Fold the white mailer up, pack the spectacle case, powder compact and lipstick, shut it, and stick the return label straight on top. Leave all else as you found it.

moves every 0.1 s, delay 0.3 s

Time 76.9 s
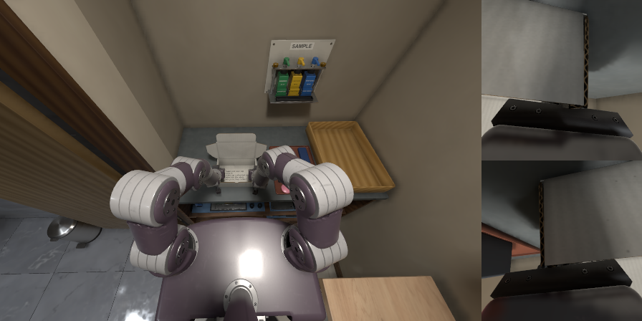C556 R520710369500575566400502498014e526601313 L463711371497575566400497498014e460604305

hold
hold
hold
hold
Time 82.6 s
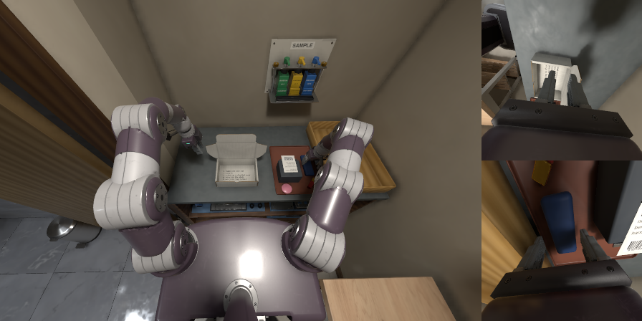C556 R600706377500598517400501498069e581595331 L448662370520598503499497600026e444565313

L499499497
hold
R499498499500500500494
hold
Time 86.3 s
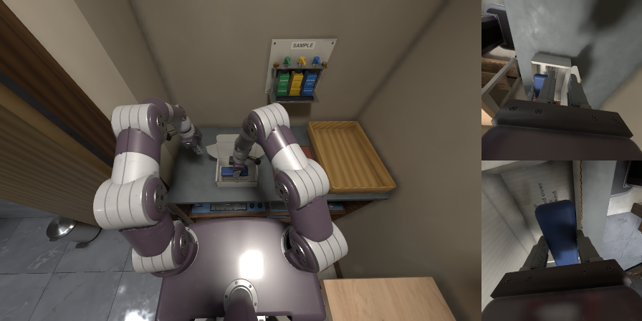C557 R490691354484599500501500400054e515574323 L448663370521598503499497600026e444565312

hold
hold
hold
hold
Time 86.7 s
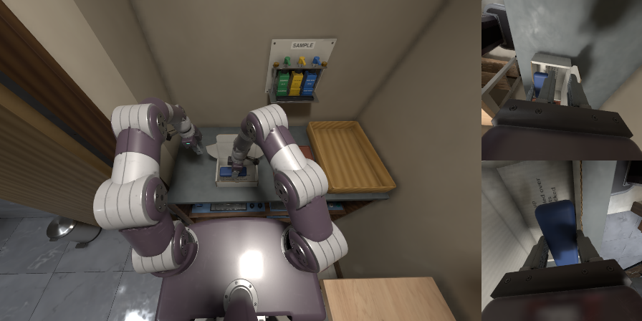C557 R490691354483599500501500400054e515574323 L448663370521598503499497600026e444565312

R502499500
hold
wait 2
R500516501
R499533503
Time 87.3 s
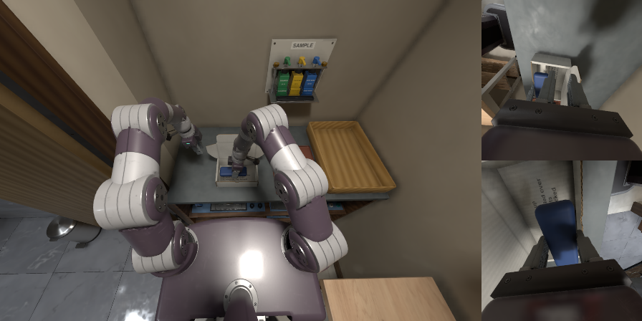C557 R490691354483599500501500400054e515574323 L448663370521598503499497600026e444565312

R500542502
R500540501
R501530499501500501500
R501518498501500501510
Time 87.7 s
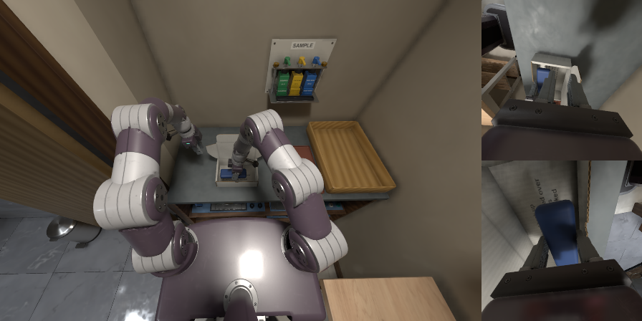C557 R489703355483599499502499400054e514584327 L448663370521598503499497600026e444565312

R501508498
R501502499
hold
hold
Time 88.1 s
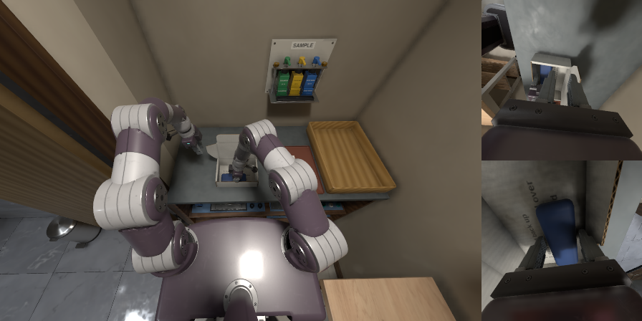C557 R489712355483598500502500400064e513593329 L448662370521598503499497600026e444565312

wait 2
R501478499
R502456498499502499500
R509444497496508496500
R520446494493517492514
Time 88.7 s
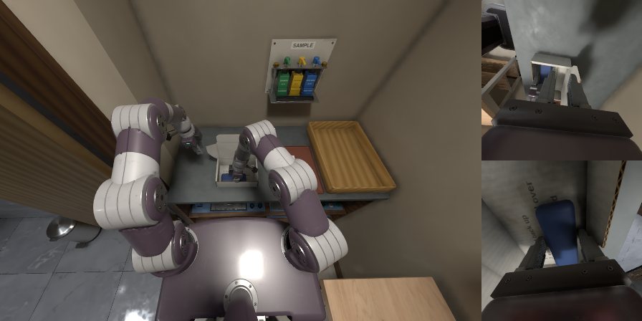C557 R490712355483598500502500400064e513590328 L448663370521598503499497600026e444565312

R538462491493527489500
R552481487495534489500
R559493485499537492500
R562497485503537494500
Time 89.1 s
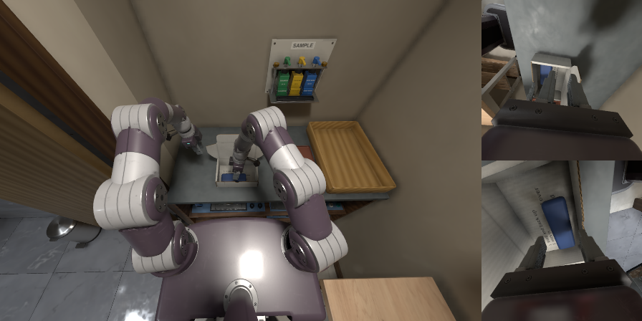C556 R495690354490599497483495402078e518572323 L448663370521598503499497600026e444565312

R562498484505537495500
R561499484506537495500
R561499484506537495500
R561499484506537495500
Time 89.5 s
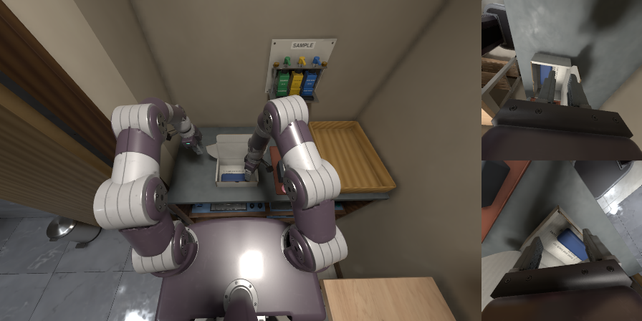C557 R520687348499600500435499424078e530565321 L448663370521598503499497600026e444565312

R561499484506537495500
R558502485506534496500
R548515488507524500500
R534528492508512504500
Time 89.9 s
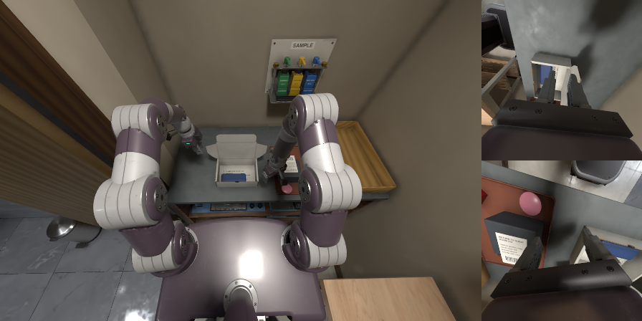C557 R545687342507599507405509469078e544564315 L448663370521598503499497600026e444565312

R519533496509504508500
R507531499510500509500
R501519499507500505500
hold
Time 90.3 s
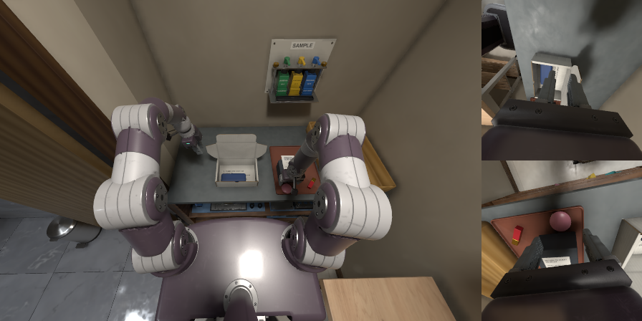C556 R563696339507599515400507499078e556574308 L448662370521598503499497600026e444565313

R499499499501500500500
hold
hold
hold
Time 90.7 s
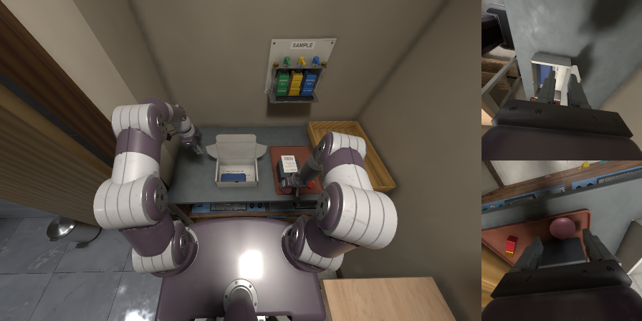C556 R563702338500597523400500499078e558580305 L448662370520598503499497600026e444565312

hold
R500514501
R499527502
R499526501
